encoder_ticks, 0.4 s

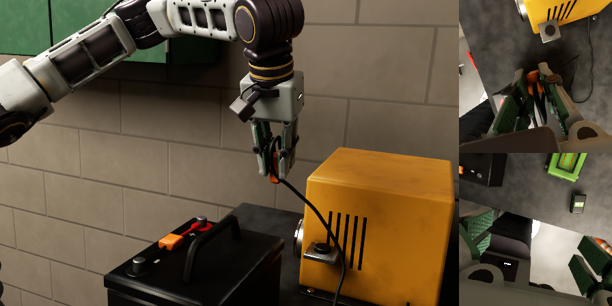R joints 158 29 -117 91 -34 103 -126, 422 -101 519, 0 0 -100, 0 -100 0, 112. L joints -41 135 49 94 106 -98 124, 576 356 305, 0 33 -94, 100 -1 0, 19. Torso joints 351. Camera 796 -318 495, -40 88 -25, 91 42 3
3843,2378,722,3079,1665,3218,612,112,1586,3585,2604,3115,3258,935,3464,19,351

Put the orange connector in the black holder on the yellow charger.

3843,2378,722,3080,1665,3218,613,112,1526,3597,2573,2970,3219,982,3341,0,351
